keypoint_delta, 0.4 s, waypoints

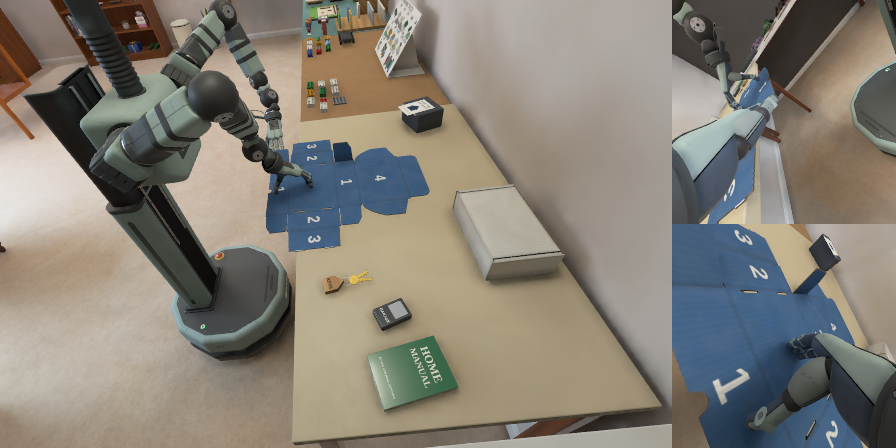R -203 665 809, -9 100 -4, 89 10 44, 81, tips 13 -16 100, 18 95 101, 3 97 101, -11 96 99. L -292 693 1065, 4 99 -14, -17 14 97, 24, tips 47 -87 63, 22 -120 82, 4 -127 89, -15 -121 82. Base. Camera 1462, -7 72 69, 100 9 0

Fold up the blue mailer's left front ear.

R502507500493497497492503497t500500500i500500500m500498502r500501500 L506466437495498527497506518t500500500i500499499m500498497r500499499 B500500500
